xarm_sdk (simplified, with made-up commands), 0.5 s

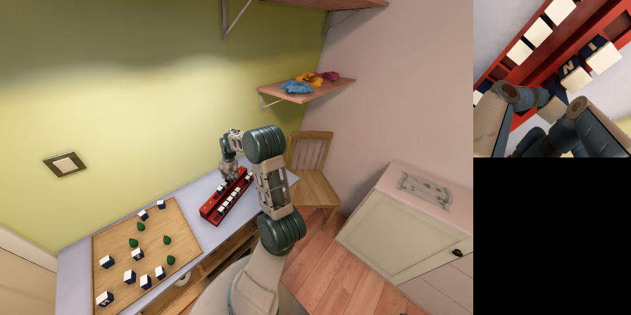R 530 -262 927, 15 -6 -99, 94 31 13, 19, tips 0 -18 158, -23 0 98, 0 20 159, -21 0 125. Base. Camera 7 108 1576, 61 -50 -62, -64 -77 0
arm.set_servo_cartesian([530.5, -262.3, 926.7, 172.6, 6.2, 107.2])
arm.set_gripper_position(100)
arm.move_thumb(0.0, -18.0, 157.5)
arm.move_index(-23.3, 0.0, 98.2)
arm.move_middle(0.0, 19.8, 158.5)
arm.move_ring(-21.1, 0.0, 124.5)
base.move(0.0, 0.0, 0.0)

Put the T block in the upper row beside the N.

arm.set_servo_cartesian([524.9, -259.1, 911.1, 172.5, 6.2, 107.2])
arm.set_gripper_position(22)
arm.move_thumb(0.0, -11.3, 154.5)
arm.move_index(-23.1, 0.0, 97.9)
arm.move_middle(0.0, 8.4, 153.3)
arm.move_ring(-20.9, 0.0, 124.3)
